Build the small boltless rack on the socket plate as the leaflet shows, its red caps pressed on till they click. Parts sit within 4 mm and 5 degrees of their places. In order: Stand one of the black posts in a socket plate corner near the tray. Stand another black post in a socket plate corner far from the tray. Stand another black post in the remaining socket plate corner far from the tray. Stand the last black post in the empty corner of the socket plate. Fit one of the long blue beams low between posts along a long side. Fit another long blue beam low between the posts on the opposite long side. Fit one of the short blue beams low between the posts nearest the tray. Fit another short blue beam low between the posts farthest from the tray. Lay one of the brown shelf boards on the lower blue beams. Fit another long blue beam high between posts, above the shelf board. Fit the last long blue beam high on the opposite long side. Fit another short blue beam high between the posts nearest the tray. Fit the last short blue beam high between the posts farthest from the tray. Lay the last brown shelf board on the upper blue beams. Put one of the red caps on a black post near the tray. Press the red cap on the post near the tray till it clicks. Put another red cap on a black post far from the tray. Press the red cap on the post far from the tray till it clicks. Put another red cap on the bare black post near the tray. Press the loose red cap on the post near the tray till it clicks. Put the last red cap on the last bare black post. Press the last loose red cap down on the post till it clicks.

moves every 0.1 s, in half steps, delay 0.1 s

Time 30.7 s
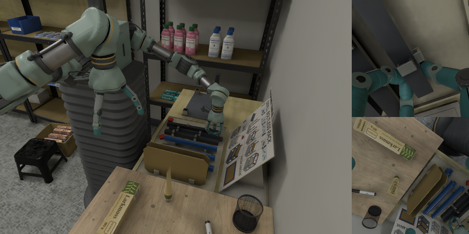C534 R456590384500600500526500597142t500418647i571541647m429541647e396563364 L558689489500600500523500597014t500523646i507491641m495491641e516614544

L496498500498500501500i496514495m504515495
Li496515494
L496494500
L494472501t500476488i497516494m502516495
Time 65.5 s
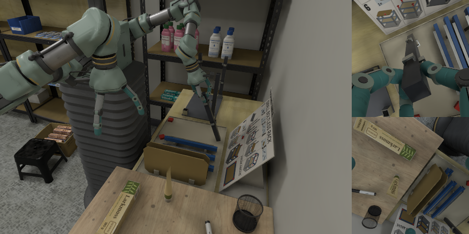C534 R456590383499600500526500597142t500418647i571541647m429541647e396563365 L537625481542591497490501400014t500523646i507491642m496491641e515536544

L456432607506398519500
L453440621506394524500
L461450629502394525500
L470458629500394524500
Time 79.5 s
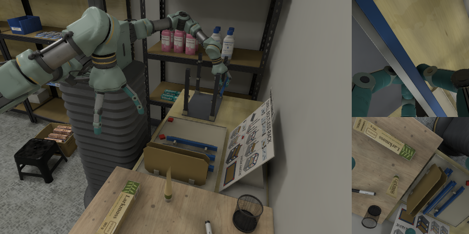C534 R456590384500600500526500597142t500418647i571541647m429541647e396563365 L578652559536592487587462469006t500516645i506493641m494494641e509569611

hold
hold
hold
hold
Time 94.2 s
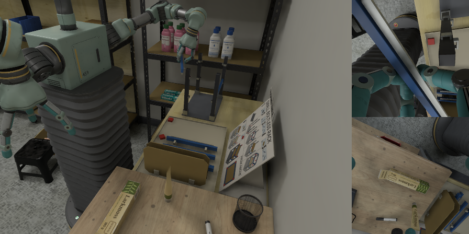C534 R414590360500600500539500592142t500418647i571541647m429541647e352563349 L510609551469595501595531494008t500516644i506491641m494491641e477556602

L524580629502536495500e468560542
L533602610503532497500e485556524
L540616585503528497500
L547626556
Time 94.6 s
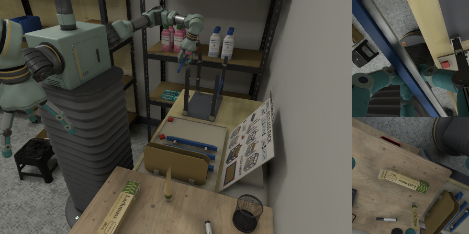C534 R414590361500600500539500592142t500418647i571541647m429541647e352563349 L515624573473596507592528473008t500516644i506491641m494491641e473566608

L549628531501508497500
L542610512
L533582501501502497500
L518546496
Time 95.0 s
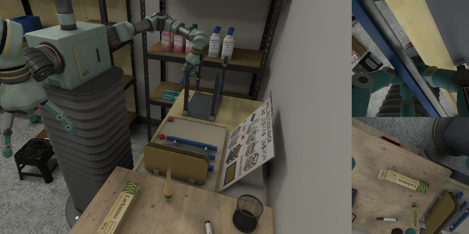C534 R414590360500600500539500592142t500418647i571541647m429541647e352563349 L523646579473596509591528468008t500516644i506491641m494491641e479571603

L507518497
hold
hold
hold
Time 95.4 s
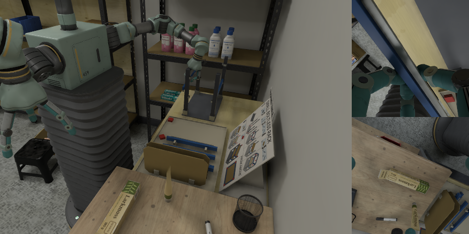C534 R414590360500600500539500592142t500418647i571541647m429541647e352563349 L525651579474596510591528468008t500516644i506491641m494491641e480572602

hold
hold
hold
L497496499
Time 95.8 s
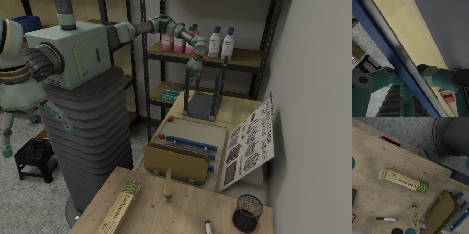C534 R414590360500600500539500592142t500418647i571541647m429541647e352563349 L525651578474596510591528468008t500516644i506491641m494491641e480572602

hold
L497496499
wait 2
L500504500498498501500
L504508498496496502500
L509508496496490502500
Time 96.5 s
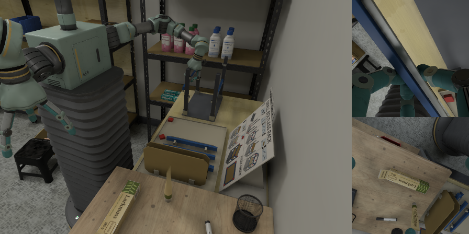C534 R414590360500600500539500592142t500418647i571541647m429541647e352563349 L526651578474596509591528468008t500516644i506491641m494491641e480572602

L513504494498488501500
L512500493500486500500
L508500492500490500500
L505498491
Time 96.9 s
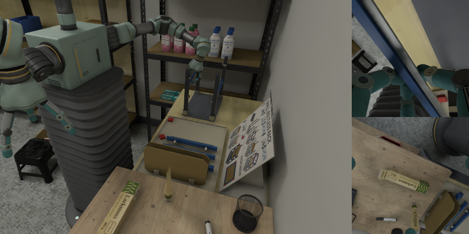C534 R414590360500600500539500592142t500418647i571541647m429541647e352563349 L528653577473596506593528475008t500516644i506491641m494491641e483573600

L504498489499502498500
L507498490501508497500
L510498493502512499500
L512498497500512500500
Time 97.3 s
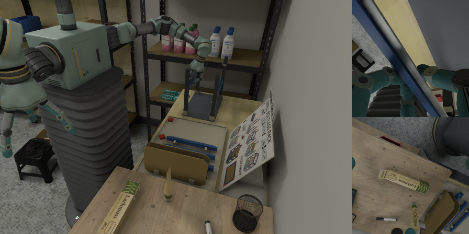C534 R414590361500600500539500592142t500418647i571541647m429541647e352563349 L529653575473596507592527473008t500516644i506491641m494491641e484573598

L508498499500510500500
L504500500
L499504503
L497508503
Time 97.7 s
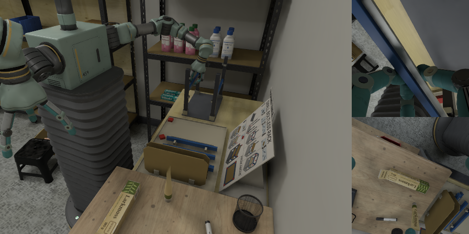C534 R414590360500600500539500592142t500418647i571541647m429541647e352563349 L531653575474596508591528468008t500516644i506491641m494491641e485573597

L496510502
L498510501
L498508501
L495508502
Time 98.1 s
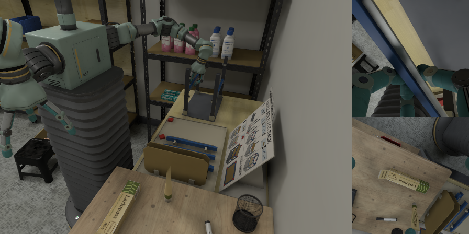C534 R414590361500600500539500592142t500418647i571541647m429541647e352563349 L531655575474596508591528468008t500516644i506491641m494491641e486574596

L494506501
L494504501
hold
hold
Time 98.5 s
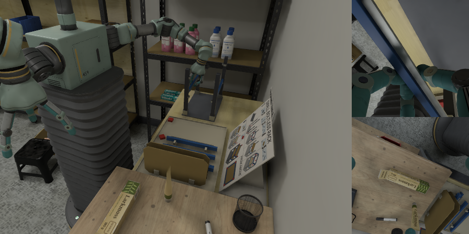C534 R414590360500600500539500592142t500418647i571541647m429541647e352563349 L531657576474596508591527468008t500516644i506491641m494491641e485574596

hold
L496502502t500484492i487511491m513511491
Lt500491496i494507496m506507496
Lt500504500i508499502m492499502
L496502502t500514503i518493505m482493505
Lt500515503i521492505m479492505
Lt500513502i517494504m483494504
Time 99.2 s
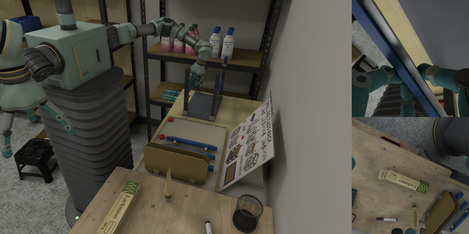C534 R414590360500600500539500592142t500418647i571541647m429541647e352563349 L531657576474596508591528468025t500523646i516488644m485488644e485575596

L498498501t500505500i508498501m492498501
Lt500501500i502500500
L500484500t500499500
L505458498t500499500
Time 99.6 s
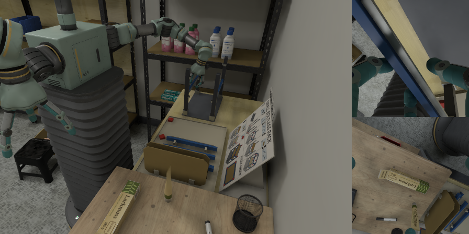C534 R414590360500600500539500592142t500418647i571541647m429541647e352563349 L531658576474596508591528468046t500532647i527485647m473485647e485575596

L511426495t500498499i497502499m503502499
L514402492t500491497i488507496m512507496
L511384480497494503500t500497499i496502499m504502499
L508370464495488509500t500490497i488507496m512507496
